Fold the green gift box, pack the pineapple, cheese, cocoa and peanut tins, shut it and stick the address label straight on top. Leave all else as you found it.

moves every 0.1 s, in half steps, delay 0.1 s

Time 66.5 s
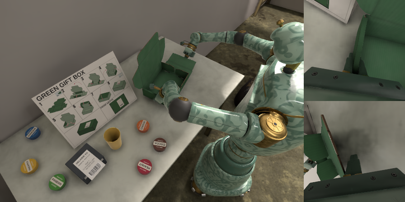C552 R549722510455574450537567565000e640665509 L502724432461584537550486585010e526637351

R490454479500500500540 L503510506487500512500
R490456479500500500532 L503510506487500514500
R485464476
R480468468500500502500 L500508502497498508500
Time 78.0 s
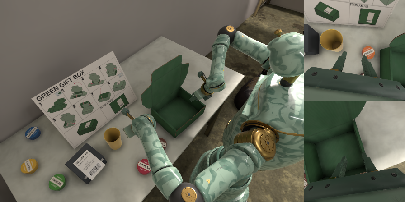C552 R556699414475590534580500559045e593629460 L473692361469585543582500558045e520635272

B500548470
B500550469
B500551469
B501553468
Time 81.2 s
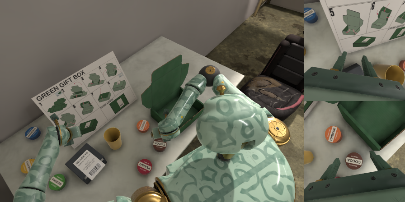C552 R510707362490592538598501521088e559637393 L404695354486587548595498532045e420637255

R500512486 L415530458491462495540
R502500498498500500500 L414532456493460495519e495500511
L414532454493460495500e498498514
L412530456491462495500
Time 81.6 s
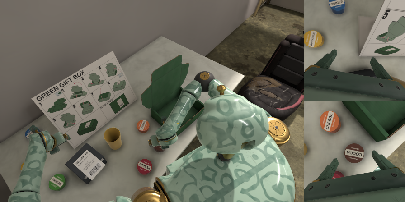C552 R508713354492594532597500523100e556642391 L382703343478591536579495561100e419638256

L412532456491460495500
L415530458494460497500
L412530456492460497500
L412528456492460499500
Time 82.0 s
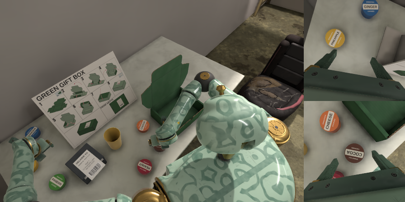C552 R508713354492595532597500523100e556642391 L363710333473593524558496581100e418639262

L417524461492462499500
L449514478496476500500
hold
L500498498
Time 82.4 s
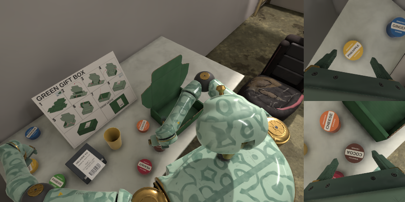C552 R508713354492595532597500523100e556642391 L347715325470595512535499594100e418643274

hold
R500504500 L498504500
R499530506 L490530503
R499556512 L482554502
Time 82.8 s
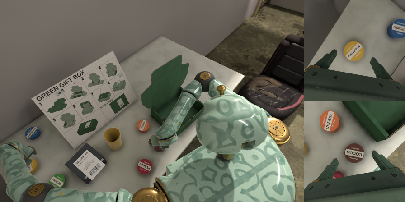C552 R508714354492595532597500523100e556642391 L347715325469594512535500594100e418644275

R499558512 L484556502
R499546508 L490546503
R500532502 L496532502
R502522502 L498522500
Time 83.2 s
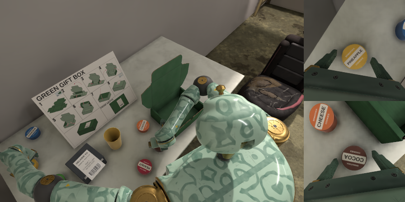C552 R508725356492595532597500523100e556649391 L344727326470595512535500594100e420652283

R500510502 L498510500
L500502500498500500500
hold
R500498498500500500460 L500498500500500500460
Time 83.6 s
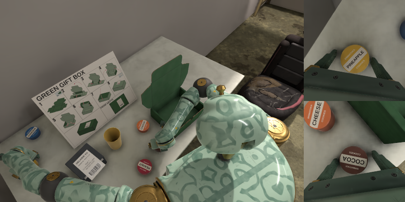C552 R508728357492595532597500523100e556652391 L343730326470595512535500594100e421655286

R500498498500500500460 L500498500500500500460
R500500500500500500460 L500498500500500500460
R502500500500500500460 L500498500500500500490
R502500500500500500490 L502498500500500500490
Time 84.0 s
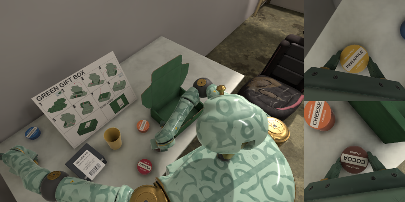C552 R507728357492595532597500523072e556652391 L343730326470595511535500594072e421656287

R502500500500500500490 L502498500500500500490
R502500500500500500490
hold
hold
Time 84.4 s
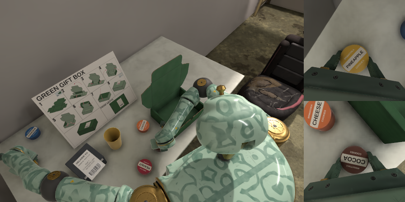C552 R508728357492595532597500523072e556652391 L343730326470595511535500594072e421656287

hold
hold
hold
R500500500
hold
L500496500
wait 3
R500476500
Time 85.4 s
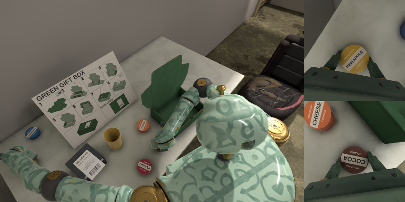C552 R508728357492595532597500523072e556652391 L343729326470595511535500594072e421656287

R498450504500500502500
R486434532497498510500 L502498498
R475428561494496519500
R479426581494498521500
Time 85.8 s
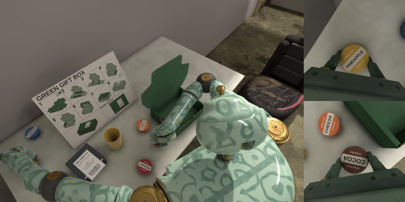C552 R505717361487595530597505524072e559646394 L343730326470595511535500594072e421656287

R494430587496498519500
R516442589497496512500
R539456590499496508500
R557472590499498506500
